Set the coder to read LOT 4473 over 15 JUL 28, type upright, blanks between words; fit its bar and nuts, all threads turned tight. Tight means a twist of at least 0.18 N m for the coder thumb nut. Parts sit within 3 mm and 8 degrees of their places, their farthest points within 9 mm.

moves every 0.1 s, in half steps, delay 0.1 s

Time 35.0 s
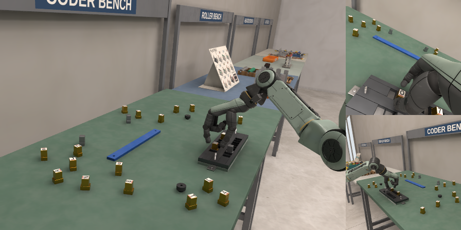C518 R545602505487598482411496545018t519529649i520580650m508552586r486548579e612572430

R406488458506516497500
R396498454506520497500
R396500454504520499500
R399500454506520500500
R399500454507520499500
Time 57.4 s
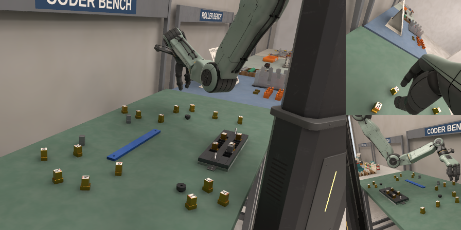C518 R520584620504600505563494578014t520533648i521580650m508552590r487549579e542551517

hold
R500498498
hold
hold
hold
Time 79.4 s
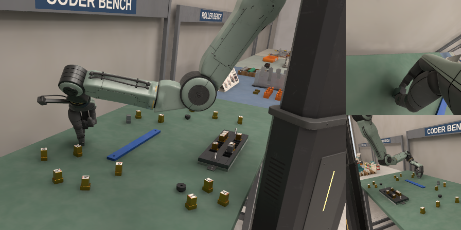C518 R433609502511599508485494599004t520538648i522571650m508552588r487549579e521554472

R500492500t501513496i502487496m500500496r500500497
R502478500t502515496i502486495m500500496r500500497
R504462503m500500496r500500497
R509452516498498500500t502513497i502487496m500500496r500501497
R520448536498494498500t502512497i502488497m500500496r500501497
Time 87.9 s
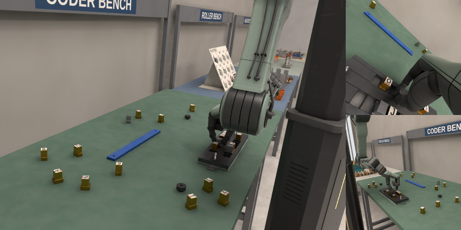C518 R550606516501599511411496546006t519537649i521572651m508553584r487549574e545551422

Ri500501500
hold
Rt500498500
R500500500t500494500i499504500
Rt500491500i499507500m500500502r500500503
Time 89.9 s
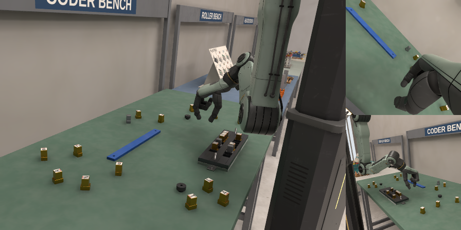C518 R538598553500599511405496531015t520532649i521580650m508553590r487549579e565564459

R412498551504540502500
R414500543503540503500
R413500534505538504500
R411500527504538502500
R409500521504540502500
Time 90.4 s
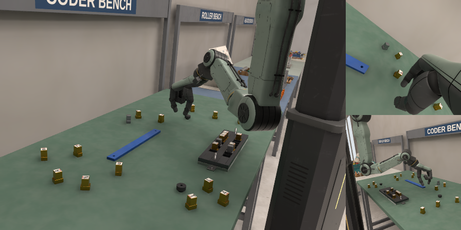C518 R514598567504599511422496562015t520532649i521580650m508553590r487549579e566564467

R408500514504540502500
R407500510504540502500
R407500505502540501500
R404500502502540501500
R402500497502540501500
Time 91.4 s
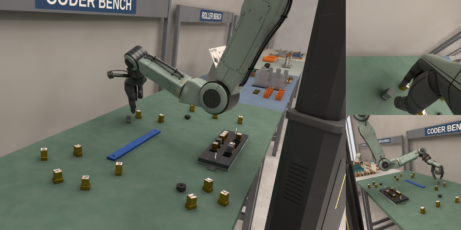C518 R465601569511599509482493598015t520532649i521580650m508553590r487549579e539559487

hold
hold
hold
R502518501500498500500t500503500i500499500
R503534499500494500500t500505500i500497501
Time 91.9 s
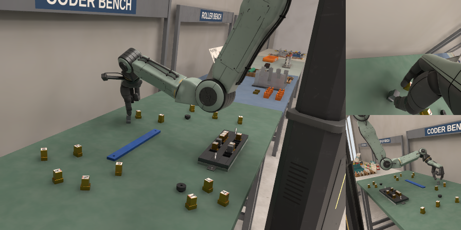C518 R463602568511599508484494599015t520532649i521580650m508553590r487549579e537559487

R503532499t500505500
R502520501t500505500i500495500
R500510500t500501499i500497499
Rt500505498i501493498m500500499r500500499
R500502500t500501500i500498500m499500500r500500501
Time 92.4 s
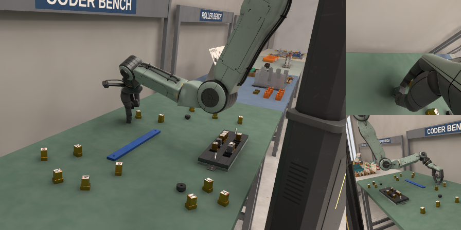C518 R463609568511599508482494598006t520538649i521575650m508553590r487549579e538559487

Rt500501500i500499500
R500498500t501507498i501493498m500500498r500500498
R500492500t501513496i502487496m501500496r500500496
R500478500t501514495i502486495
R502462501t501514496i502486495m500500496r500500497
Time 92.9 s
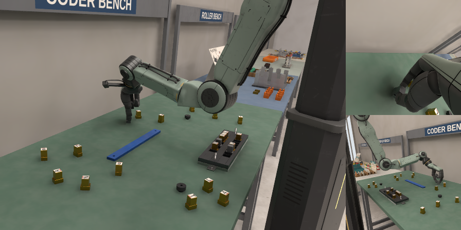C518 R463608568511599508482494598003t520540648i521572650m508553587r487549577e538559487

R512446503500498500500m500500496r500500497
R527438509500494500500m500500496r500500497
R562454517500486500500m500500496r500500497
R596476524500480500500m500500496r500501497
R616492521500476500500
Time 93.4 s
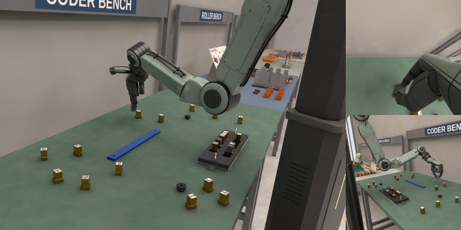C518 R470596570510599509476494597003t520540648i521572649m508553581r487549573e543561486

R623498516500474500500t502514496m500500497r500501497
R623500507500476500500
R618500496500476500500m500501498r500501498
R611502487501476498500
R605502480501478498500m500501499r500502499
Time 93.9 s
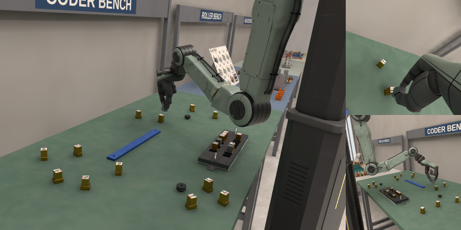C518 R503594573507599511454493589003t520540648i521572649m508553577r487550569e562564473

R599500473501478498500
R593500469501478498500
R588502464499480497500
R581502460498480499500
R576502456498480499500
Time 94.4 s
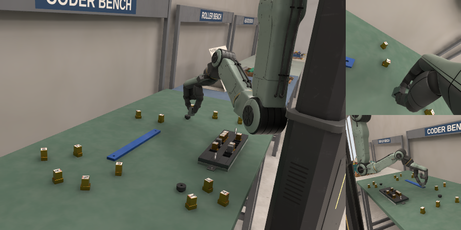C518 R530594565504599513436493577003t520540648i521572649m508554576r487552568e568564457

R573502452499482497500
R569502446499482497500
R565502442499480497500
R561502441497480497500
R556502436496482498500
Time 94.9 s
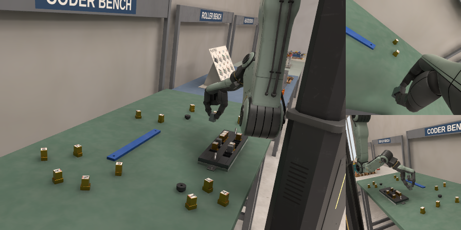C518 R552594550501599515422492562003t520540648i521572649m508554576r487552568e559561445

R554502431496482498500
R551502428497480497500
R544502425497480497500
R535508430496482498500
R524516445496486498500
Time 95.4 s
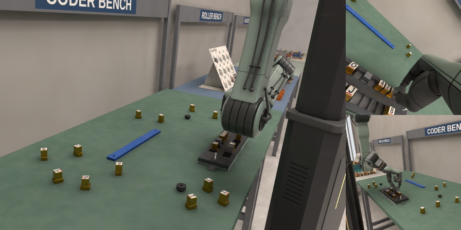C518 R564594532500599515413492549003t520540648i521572649m508554576r487552568e548560443

R514518465494492498500
R506512485494496498500
hold
hold
hold
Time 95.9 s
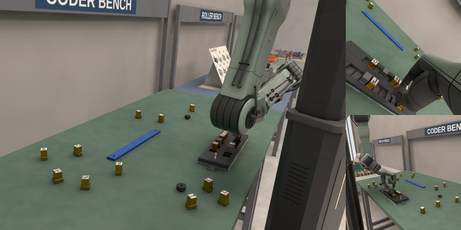C518 R568597524499599514410493542003t520540648i521572649m508554576r487552568e544559444

R503514499496504498500
R504526500494506498500
R503528499
R503524499
R500522500
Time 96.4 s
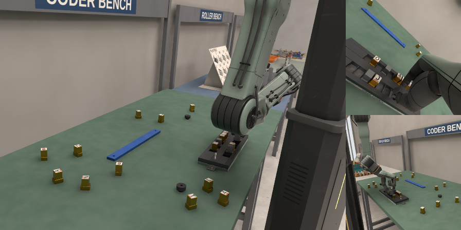C518 R568601524501599511411495545003t520540648i521572649m508554576r487552568e544559443

R500518500t502511497i502490497
R500516500t501503499i501496499
R500518500t500499500i500498500
R501514498
Rt500496501i499500500m499498514r500496512
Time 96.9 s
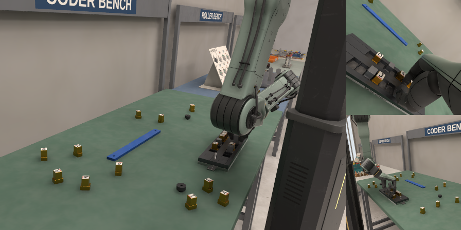C518 R568605524501599511411495545003t520542647i521574650m508554576r487552568e543558443

R500510500t501500501i501495499m499498512r500496511
Rt501505499i501492498m500500506r500498506
Rt501508498m500500497r500501497
Rt501509498i501492498r500500496
R497498501498500495500t501504499i501496499m500499500r500499500
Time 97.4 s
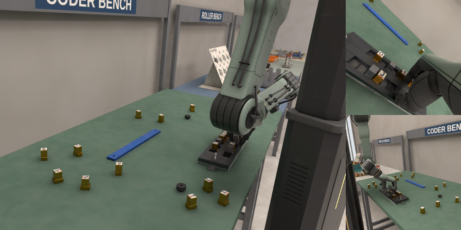C518 R568607524501599511411496545007t519538648i521575650m508552585r487549576e543559442

R493494501496496483500t500499500i500501500m500500503r500499503
R489490500493494474500r500500503
R489488500492494471500t500499500
R493490501496496479500t501505499i501493498m500501502r500501502
R495496502499498491500t501512497i502487496m500501499r500501499
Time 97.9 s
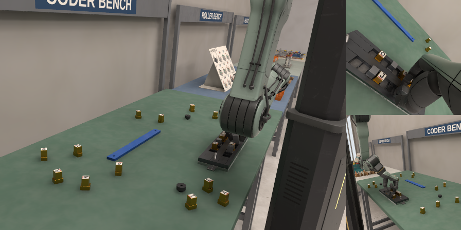C518 R567605524518598506410514541008t519537648i521576650m508552587r487548577e549558436

Rt500500501i500499500m500500503r500500502
Rt500502500i500499500m500500502
Rt501508498i501492498m500500498r500500499
Rt502515495i502485495m500500496r500500496
R500498500i502486495m500500496
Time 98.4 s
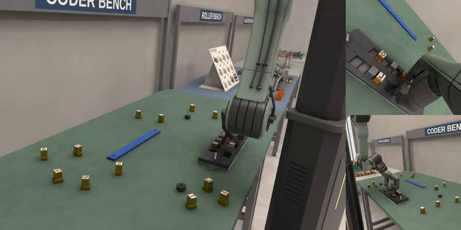C518 R567604524522597506410517541004t519539648i521573650m508553588r487549579e551558435

R499494502t501515495i502485495m500500496r500500497
R502492501501502507500m500500496r500500497
R507492499503502519500t502515496m500500496r500500497
R510490497507502526500m500500496r500501497
R510488497510502528500m500500496r500501497
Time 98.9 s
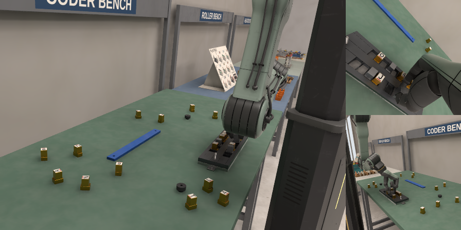C518 R567603524512599508409508542003t519540648i521572649m508553581r487549572e546558439

R508490497510500523500
R504494500t502514496i502487496m500501497r500501497
Rt502513496
Rt502512496i502488496r500501498
Rr499501499
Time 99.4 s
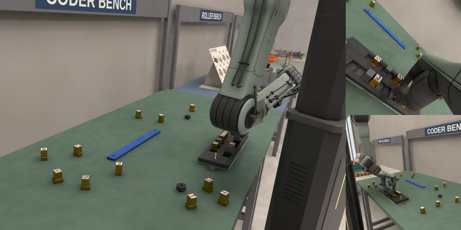C518 R568601524499599514409493542003t519540648i521572650m508554576r487550568e543559443

R500502500498502499500t502511497i502489497
R499506497496504500500i502488496
R499508497496506500500t502513496i502487496
R499510497496504498500i502488496
R498512499
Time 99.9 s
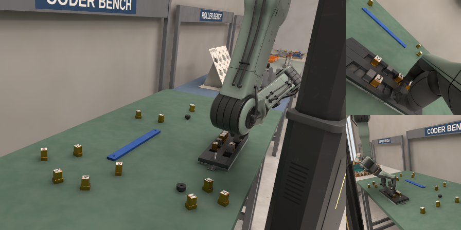C518 R568602523500599511411495545003t520540648i522572650m508554576r486551567e543559443

R500514500
R500516500t501507498i501493498
R500516500t500501500i500499500
R501514498t500499500i500499500
Ri500499500
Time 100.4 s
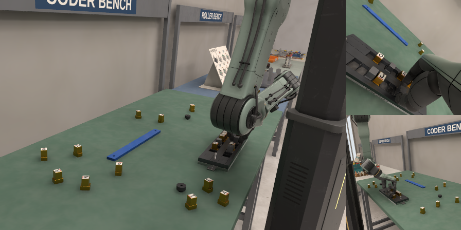C518 R568606523500599510411495545005t519539648i522573650m508554576r486551567e543558442

hold
R500502500
Ri500498499
Rt501498500i500501499
R500500500t500494500i499505499m500500502r500499502
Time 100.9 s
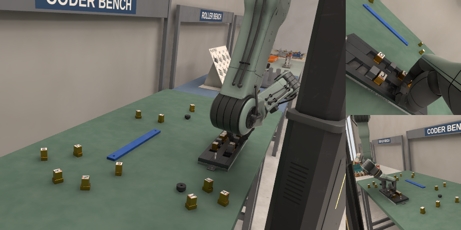C518 R568607523500599510411496545005t519539648i521574650m508554576r486551567e543558442

R500498500t501492500i499506499m500501505r500498506
Rt500492501i499505500m500499505r501499506
R500494500t500497501m500499509r501499507
R500486500t500501501i500500501r500499506
R498474510502504501500t500502500m499501504r500499505
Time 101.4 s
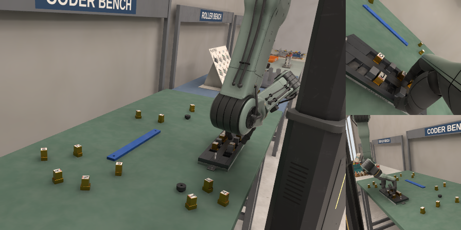C518 R568606523500599510411496545017t519531649i520580650m508553584r487549575e543558442

R494460532500512500500m499500503
R484460554499522502500
R476476575499534502500m500500502r500500501
R472492586499540502500m500500502
R466498583501540503500m500500501
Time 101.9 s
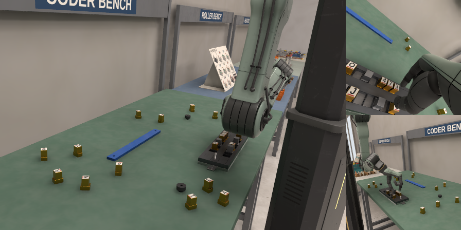C518 R564598537502600509422496562014t520533649i521580650m508553589r487548579e550560442

R464498578502538501500
R461500575502538501500
R458500571502538501500
R454500565501538503500
R452500565503538503500
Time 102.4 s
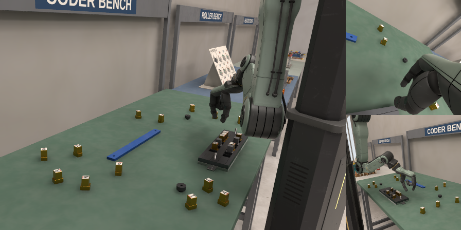C518 R553597557504600507450496586014t520533649i521580650m508553589r487548580e562562446

R449500561504538502500
R444500557502538501500
R443500555502538501500
R440500551502540501500
R435500547503540503500
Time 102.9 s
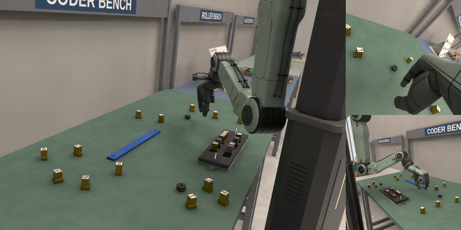C518 R538598573505600505484496599014t520533649i521580650m508553589r487548580e567564460

R432500546503542503500
R424500545501546503500
R414500543501550503500
R406500535501552503500
R402498529501554503500
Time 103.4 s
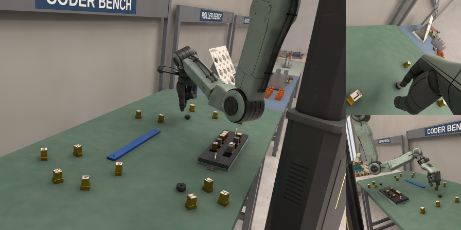C518 R517598586506600504528494596014t520533649i521580650m508553589r487548580e558563481

R404498519501554503500
R409498512501552503500
R413498506501548503500
R418498499501544503500
R424500495502542501500
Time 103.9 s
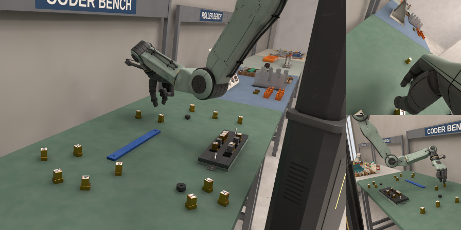C518 R491598590506600503570494571014t520533649i521580650m508553589r487548580e533554501

R431500489500540500500
R437502485499536502500
R445510486501532503500
R457524489499526502500
R473528491499518502500
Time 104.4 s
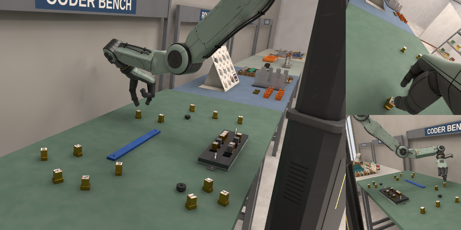C518 R474599586506600503591493542014t520533649i521580650m508553589r487548580e512538513

hold
R499504497
hold
hold
R501518498t500503500i500497500
